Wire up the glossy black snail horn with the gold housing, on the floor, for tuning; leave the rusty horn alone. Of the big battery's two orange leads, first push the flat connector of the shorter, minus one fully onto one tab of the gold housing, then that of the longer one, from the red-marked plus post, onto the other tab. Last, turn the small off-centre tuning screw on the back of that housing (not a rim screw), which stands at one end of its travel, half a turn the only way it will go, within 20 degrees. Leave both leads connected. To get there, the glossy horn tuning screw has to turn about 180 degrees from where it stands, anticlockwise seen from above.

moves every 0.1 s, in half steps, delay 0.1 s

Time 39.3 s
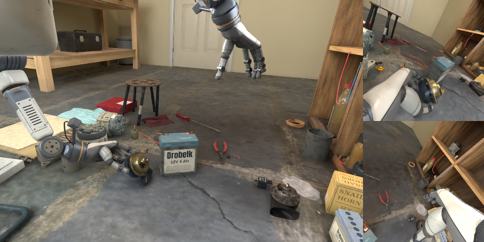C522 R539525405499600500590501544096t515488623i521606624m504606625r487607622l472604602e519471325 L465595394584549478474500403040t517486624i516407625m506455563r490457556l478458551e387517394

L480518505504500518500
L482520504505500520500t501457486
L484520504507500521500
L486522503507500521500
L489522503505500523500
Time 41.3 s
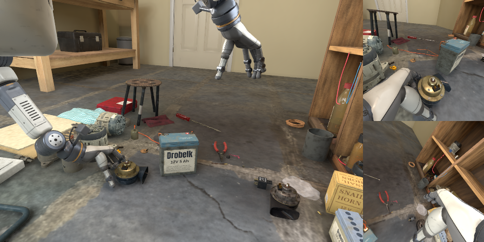C522 R539525405499600500590501544096t515488623i521606624m504606625r487607622l472604602e519471325 L456605396563575482474499403067t515508624i515396624m506457574r490459562l478461556e383515388

L493486501r500500502e486492503
L484464504501500501500r500500502e462478501
L479450507l500500502
L480444508501500501500r500501501
L488442514503504506500r500501501
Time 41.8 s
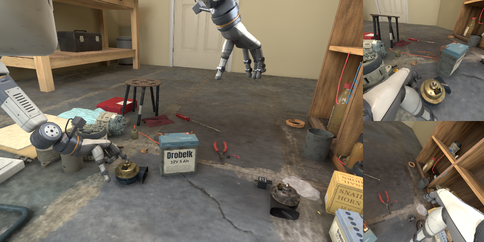C522 R539525405499600500590501544096t515488623i521606624m504606625r487607622l472604602e519471325 L453599397563576483474500403071t515512623i515396624m506457574r490459565l479461558e376511387

L498436521504508510500e459462484
L508434526505508514500e466468502
L515436527508510517500e473478532
L519440529508512517500e482486559
L524444536508516520500
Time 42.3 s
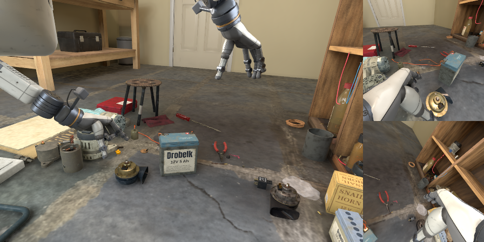C522 R539525405499600500590501544096t515488623i521606624m504606625r487607622l472604602e519471325 L453582403553583483468501405071t515512623i515396624m506457574r490460566l478461560e366502388

L529448541510518524500
L535462547511520526500
L539478552512522524500
L542494557514522520500
L546504562514522520500
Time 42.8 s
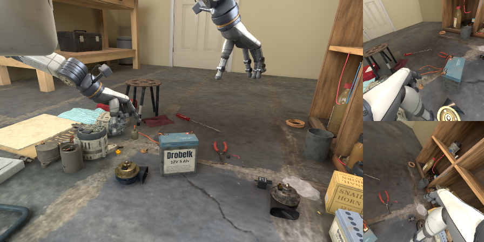C522 R539525405499600500590501544096t515488623i521606624m504606625r487607622l472604602e519471325 L461570415532594484451501413071t515512623i515396624m506457574r490460566l478461560e370502413

L540508553511518517500e560500579
L528504532507512510500e564474597
L508502517504504504500e550464583
L497500511e521478538
L499500501500500500500
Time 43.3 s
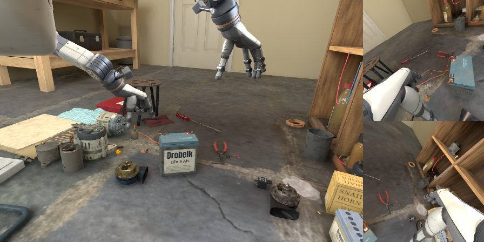C522 R539525405499600500590501544096t515488623i521606624m504606625r487607622l472604602e519471325 L469571426518598489439502421071t515512623i515396624m506457574r490460566l478461560e386499436

hold
hold
hold
Le504496504
Le512490516
Le518486524
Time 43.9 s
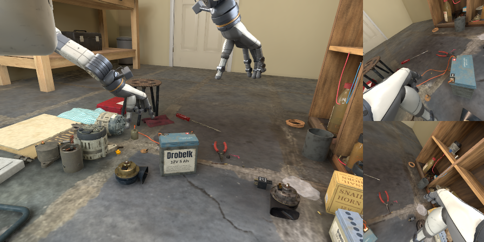C522 R539525405499600500590501544096t515488623i521606624m504606625r487607622l472604602e519471325 L468571426518598489439502421071t515512623i515396624m506457574r490460566l478461560e386498437

Le518486524
Le519486523
L515504513506508497500
L536510532513520493500
L549516542517528492500
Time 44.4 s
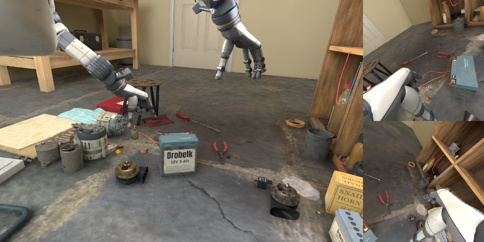C522 R539525405499600500590501544096t515488623i521606624m504606625r487607622l472604602e519471325 L471572429519598491436506424071t515512623i515396624m506457574r490460566l478461560e391495443

L554516545519530490500
L554516545519530490500
L553516546520528489500
L554516545520528489500
L554514545519528490500
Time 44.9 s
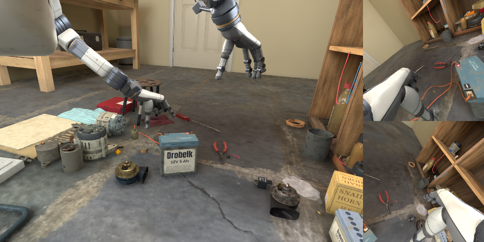C522 R539525405499600500590501544096t515488623i521606624m504606625r487607622l472604602e519471325 L486576441527596503419525447071t515512623i515396624m506457574r490460566l478461560e398497443

L554514545519528490500
L556514546519530488500
L546512536516526490500
L529512524510516496500e515546449
L525506520509512497500
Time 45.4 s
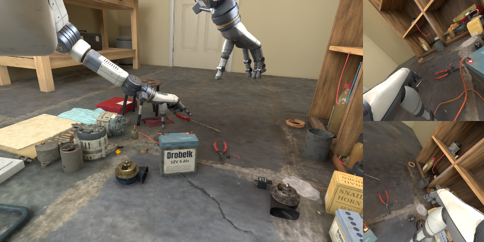C522 R539525405499600500590501544096t515488623i521606624m504606625r487607622l472604602e519471325 L501580453537592510411539474071t515512623i515396624m506457574r490460566l478461560e406505438

L517510520509510497500
L514512520507508499500
L515516519507508502500
L522514523504506504500
L513522513497498511500
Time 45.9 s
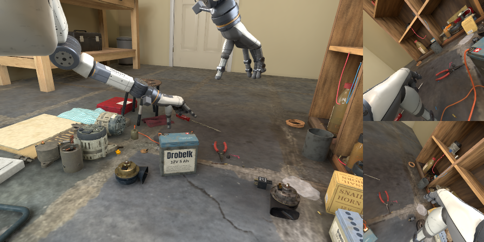C522 R539525405499600500590501544096t515488623i521606624m504606625r487607622l472604602e519471325 L506583458539591512410540485071t515512623i515396624m506457574r490460566l478461560e414516423

L503522506494490517500e514482531
L493520501494488517500e504482533
L493512498494490514500e502486523
L499508496494492511500e504496504
L499508496494490508500
